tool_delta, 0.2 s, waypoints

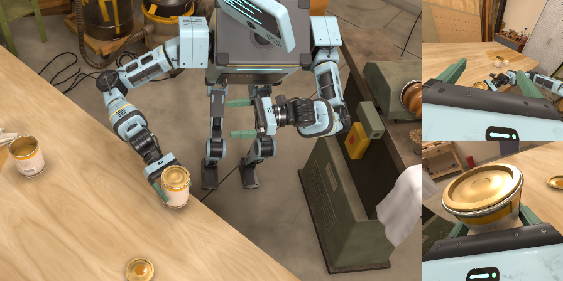R -23 1268 818, 62 33 -71, -75 0 -66, 90. L 128 953 867, -99 9 -9, -9 2 100, 110. Camera 1402, 5 77 63, 100 -7 0

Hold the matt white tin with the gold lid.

R502499501500500500490 L456489529505503500500
